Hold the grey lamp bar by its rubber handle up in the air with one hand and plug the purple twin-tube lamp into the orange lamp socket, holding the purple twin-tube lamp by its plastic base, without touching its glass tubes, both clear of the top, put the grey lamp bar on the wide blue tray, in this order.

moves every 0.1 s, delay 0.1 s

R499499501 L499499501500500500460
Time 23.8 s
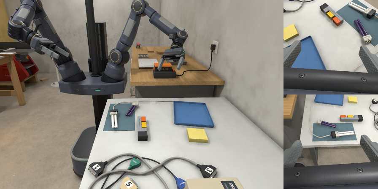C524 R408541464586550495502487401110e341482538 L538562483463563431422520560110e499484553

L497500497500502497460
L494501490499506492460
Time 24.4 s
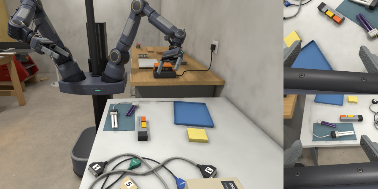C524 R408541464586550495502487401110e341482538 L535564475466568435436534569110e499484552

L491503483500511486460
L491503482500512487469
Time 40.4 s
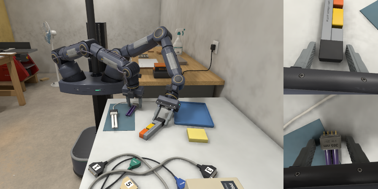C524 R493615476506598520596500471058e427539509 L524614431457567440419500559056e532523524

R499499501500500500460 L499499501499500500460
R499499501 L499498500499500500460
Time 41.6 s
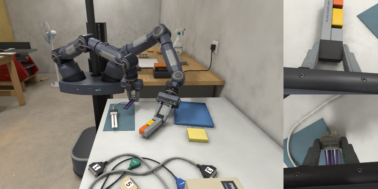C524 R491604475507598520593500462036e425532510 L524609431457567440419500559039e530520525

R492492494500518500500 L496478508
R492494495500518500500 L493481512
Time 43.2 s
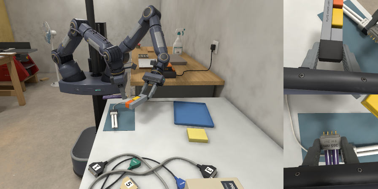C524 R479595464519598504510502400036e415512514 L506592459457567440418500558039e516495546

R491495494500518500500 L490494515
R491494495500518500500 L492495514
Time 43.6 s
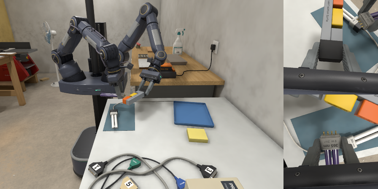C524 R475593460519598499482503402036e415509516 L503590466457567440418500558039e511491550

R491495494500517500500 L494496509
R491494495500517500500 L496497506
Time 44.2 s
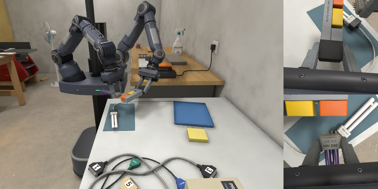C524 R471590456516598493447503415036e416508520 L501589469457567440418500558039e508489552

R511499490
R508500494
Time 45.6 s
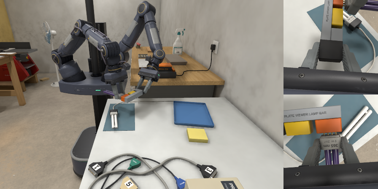C524 R476590451516598490442501418036e419514517 L501589469457567440418500558039e508489552

hold
R500498500
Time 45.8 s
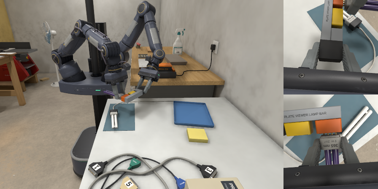C524 R476590451515598491442501418036e420515517 L501589469458568440418500558039e508489552

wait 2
R501498500 L496498503500504501500
R502498499 L495498504500505501500
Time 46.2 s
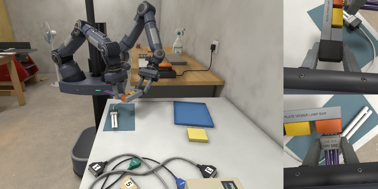C524 R476590451515598491442501418036e420515517 L501589469458568440418500557039e508489552

R502499498499500499500 L494499504500507501500
R503499498499499498500 L492499505500508501500
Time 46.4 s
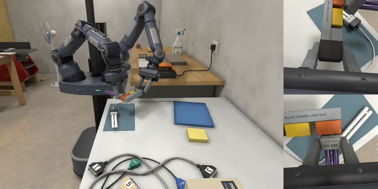C524 R476590451515598491442501418036e420515517 L501589469457568440419500558039e508489552

R503498498499497498500 L492499505499508501500
R503498497499495498500 L492499505499508501500
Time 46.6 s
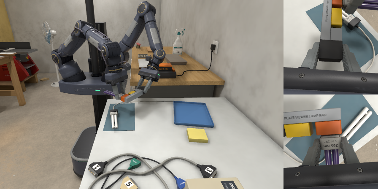C524 R476590451516598491443501418036e420515517 L501589469456568441419500559040e508489551

R503498498499499499500
R504498499499504499500
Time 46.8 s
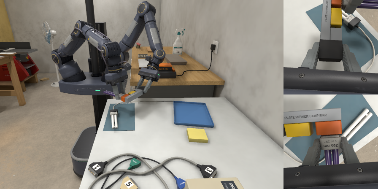C524 R477590450516598491446501416036e420516516 L501589469456568441420500559040e508489552

R504498499499507498500 L492498505500508502500
R504498499498507498500
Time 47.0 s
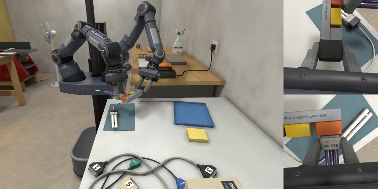C524 R477590451515598491444501417036e420516516 L501589469456568441420500560040e508489551

R503497498498502498500 L491499504
R502498497499496498500
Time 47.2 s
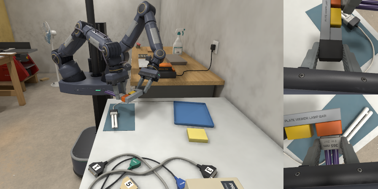C524 R477590451515598490440501420036e420516517 L501589469456568441420500560040e508489551

R502498497499493498500
R502497497499493499500
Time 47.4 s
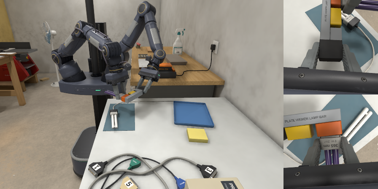C524 R477590450516598490442501419036e420516516 L501589469456567441420500560040e508489551

R503497498499499499500
R504498499499505498500
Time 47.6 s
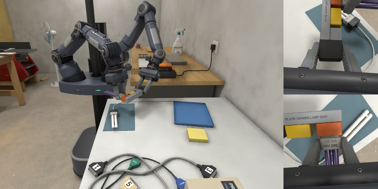C524 R477590450516598491446501416036e420516515 L501589469456567441420500560040e508489551

R504497499498508498500
R503497498498507498500
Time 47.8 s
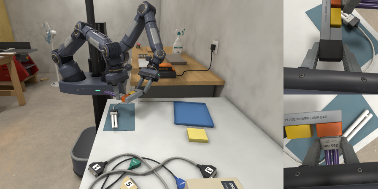C524 R477590450515598491443501418036e420517516 L501589469456568441420500560040e508489551

R503498498499502498500
R502498498499497498500
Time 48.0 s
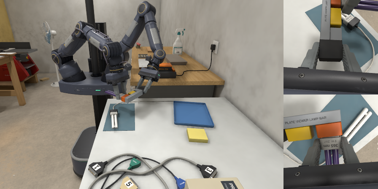C524 R478590450515598490439501421036e421516517 L501589469456567441420500560040e508489551

R501497498499494498500
R502497498499494498500
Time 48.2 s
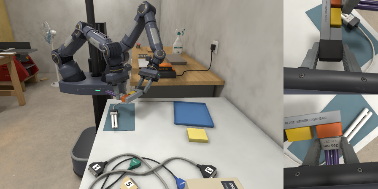C524 R478590450515598490441501419036e420517516 L501589469456568441420500560040e508489551

R502497498499499499500
R503498499499504499500
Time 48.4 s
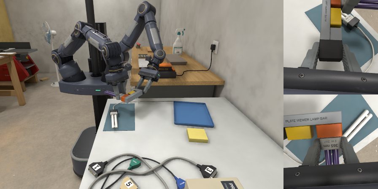C524 R477590450516598491445501417036e420517515 L501589469456567441420500560040e508489551

hold
R502497499498500498500
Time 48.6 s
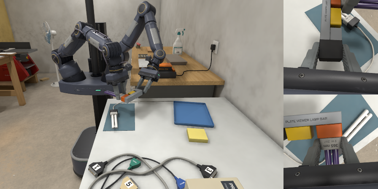C524 R478590450515598491443501418036e420517516 L501589469456567441420500560040e508489551

R502497498
L493498504500506501500
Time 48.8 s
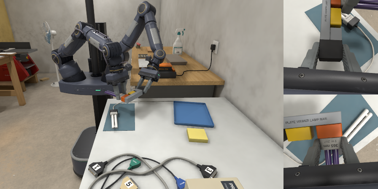C524 R478590450515598491442501418036e420517516 L501589469455567441420500560040e508489551

R501498499499500499500 L495499503500504501500
R500498500500500499500 L497499501500501501500
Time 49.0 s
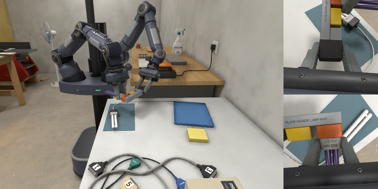C524 R478590450515598490443501418036e420517516 L501589469456567441420500560040e508489551

R499498501 L499499500500498500500
R499498502500501500500 L501499499500496500500
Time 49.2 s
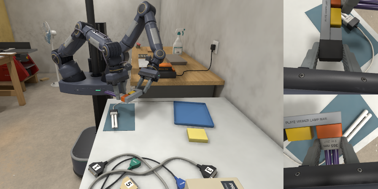C524 R478590450516598490443501418036e420517516 L501589469456567441420499559040e508489551

L501499500
hold
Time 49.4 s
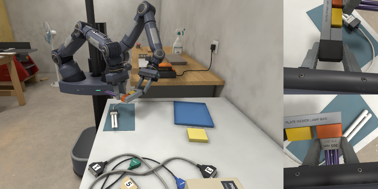C524 R478590450516598490442501418036e420516516 L501589469457567440418499558040e508489552

L500499501499499499500
L499499501500501499500
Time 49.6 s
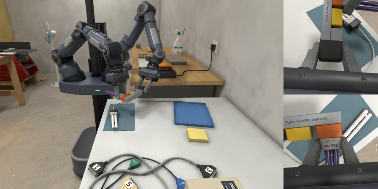C524 R478590450515598490442501419036e420517516 L501589469457567440418499558039e508489551

R499498501
hold
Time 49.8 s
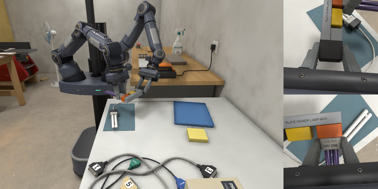C524 R478590450515598490442501419036e420517516 L501589469457567440419500558039e508489551

hold
hold
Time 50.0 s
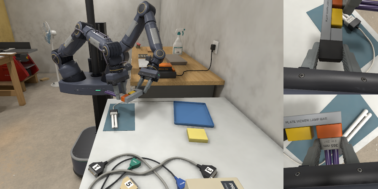C524 R478590450515598490442501419036e420517516 L501589469457567440419500558039e508489551

R500498501500499498500 L497499503500503500500
R500499500501499498500 L495499504500505500500
R501499500501499498500 L493499505500507501500
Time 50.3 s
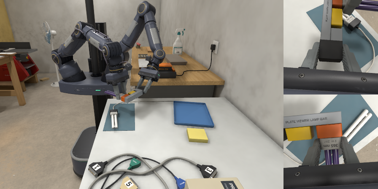C524 R478590450516598491442501418036e420516516 L501589469457567440419500559039e508489551

R502499499500500498500 L492499505500509501500
R502498498499503498500 L492499505
